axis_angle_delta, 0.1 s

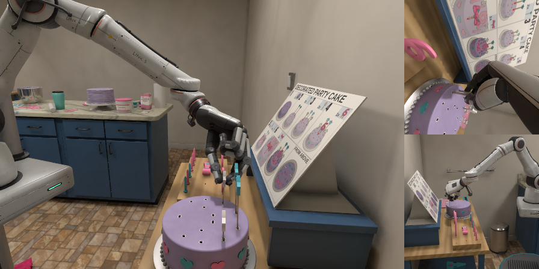R 706 183 1035, 15 -66 -74, 97 24 -1, 4, tips 21 52 177, 34 77 178, 8 78 178, -14 58 87, -30 57 79. Camera 827 -350 1306, -32 91 -28, 94 33 2

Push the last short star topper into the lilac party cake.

position: 0.0 0.0 -0.1; rotation: -0.41 -0.68 -0.61 0.4; gripper: 0.0; thumb: 0.0 0.4 -0.1; index: 0.0 -0.2 0.0; middle: 0.0 -0.2 -0.1; ring: 0.0 0.0 0.0; little: 0.1 0.0 0.0
